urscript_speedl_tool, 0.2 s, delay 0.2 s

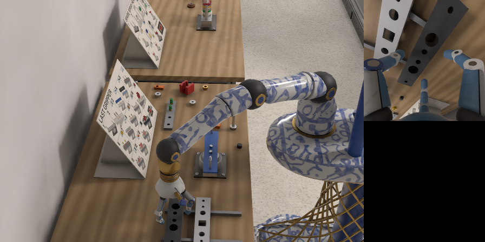R -55 1216 1149, 0 100 1, -100 0 7, 90, tips 0 -53 146, 46 26 146, -46 26 146. Base. Camera 2142, -1 60 80, 100 2 0

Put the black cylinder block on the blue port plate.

speedl(in_tool([0.000, 0.000, 0.000, 0.00, 0.00, 0.00]), a=5)
rq_move(93)
set_thumb([0.000, 0.000, 0.000])
set_index([0.000, 0.000, 0.000])
set_middle([0.000, 0.000, 0.000])
set_base([0.000, 0.000, 0.00])
